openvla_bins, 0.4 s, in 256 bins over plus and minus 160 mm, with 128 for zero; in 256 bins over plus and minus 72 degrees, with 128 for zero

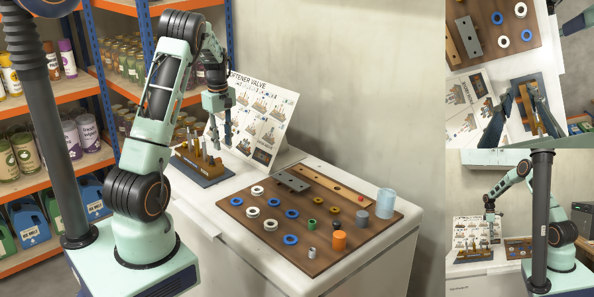R -1 -24 1403, 8 88 47, -80 34 -49, 35. Base. Camera 784, -7 -88 -46

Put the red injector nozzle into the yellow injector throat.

199 147 102 128 128 128 64 128 128 128
